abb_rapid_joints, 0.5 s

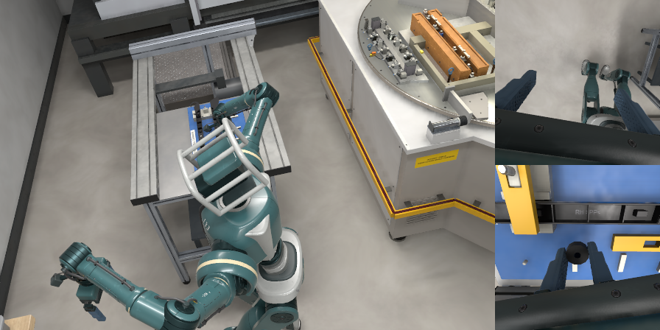R joints 51 116 -89 97 -75 55 -51, 172 -635 69, -1 0 -100, 45 -89 0, 29. L joints -10 133 35 97 136 -101 29, 366 317 447, 0 0 -100, 0 -100 0, 110. Torso joints 384. Base. Camera -219 858 1560, 15 -67 -73, -99 -7 -14
T_ROB_R: MoveAbsJ [50.8,116.5,-88.8,96.9,-75.3,55.2,-50.8], vmax, fine, tool0;
T_ROB_R: g_MoveTo 28.8;
T_ROB_L: MoveAbsJ [-9.8,133.4,34.8,97.0,135.8,-100.6,29.1], vmax, fine, tool0;
T_ROB_L: g_MoveTo 110.0;
Set_torso [384.0];
Set_base [0.0,0.0,0.0];

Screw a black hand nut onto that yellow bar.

T_ROB_R: MoveAbsJ [54.2,115.6,-84.0,103.6,-80.9,61.7,-99.7], vmax, fine, tool0;
T_ROB_R: g_MoveTo 18.3;
Set_base [-0.2,-0.1,0.0];
